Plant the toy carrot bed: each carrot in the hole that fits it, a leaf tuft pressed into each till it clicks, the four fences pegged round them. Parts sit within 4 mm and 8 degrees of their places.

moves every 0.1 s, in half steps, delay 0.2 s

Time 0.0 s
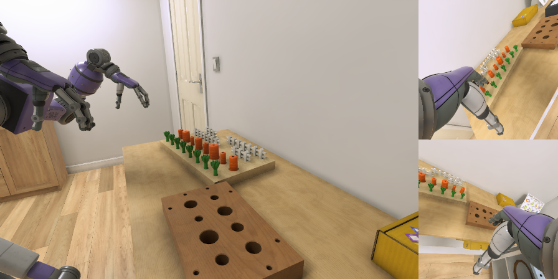C519 R419527366500600500600500498096t515488623i521606624m504606625r487607622e414477293 L417538480500600500400500502096t515512623i521394624m504394625r487393622e340540485

hold
B501500496
B502501486
B505503472
B507505458
B509506445
B511506436
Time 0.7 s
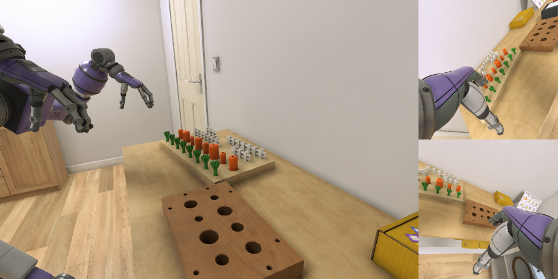C519 R420527361500600500600500493096t515488623i521606624m504606625r487607622e412477290 L425538476500600500400500508096t515512623i521394624m504394625r487393622e346540485

B512506430
B513507426
B513507424
B513507427
B512506431
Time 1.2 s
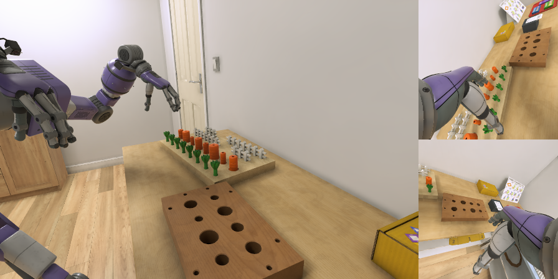C519 R424527342500600500595500468096t515488623i521606624m504606625r487607622e398477276 L456538452500600500405500532096t515512623i521394624m504394625r487393622e380540481

B510505441
B508505450
B506504463
B504502476
hold
